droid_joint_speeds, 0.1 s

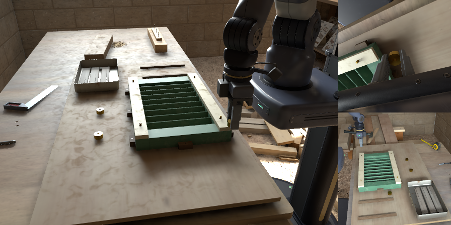R joints -40 30 116 1 35 -137, 306 206 129, -1 0 -100, 7 100 0, 23. Torso joints 519. Base. Camera 564 835 520, -13 -87 -48, -99 15 0

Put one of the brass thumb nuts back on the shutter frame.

[0.57, -0.23, 0.48, 0.02, -0.24, -1.02, 1.00, 0.000, 0.000, 0.000, 0.00]
